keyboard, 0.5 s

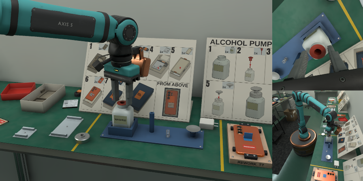R -49 399 888, 0 100 0, -78 0 62, 44. Camera 518, 0 38 92, 100 1 0

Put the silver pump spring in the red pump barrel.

> d58 r25 s18 q2
